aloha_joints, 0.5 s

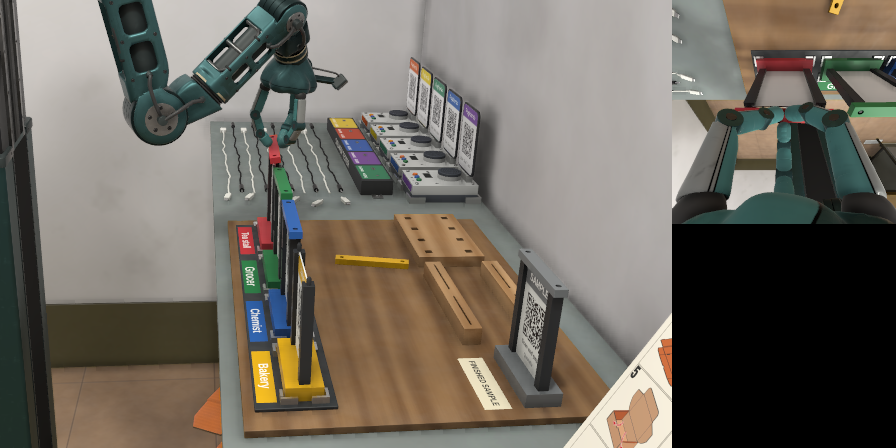R joints -15 5 129 30 -107 154, 356 133 212, -12 0 -99, -51 -86 6, 10, tips 0 -10 148, 9 5 149, -17 10 153. Torso joints 791. Base. Camera 202 -1348 633, 16 92 -36, 99 -16 5
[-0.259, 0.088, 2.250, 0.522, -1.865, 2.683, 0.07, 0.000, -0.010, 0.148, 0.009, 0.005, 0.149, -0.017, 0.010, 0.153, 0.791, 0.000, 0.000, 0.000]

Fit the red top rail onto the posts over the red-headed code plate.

[-0.246, 0.137, 2.189, 0.551, -1.914, 2.703, 0.00, 0.000, -0.008, 0.147, 0.002, 0.002, 0.145, -0.001, 0.001, 0.144, 0.791, 0.000, 0.000, 0.000]
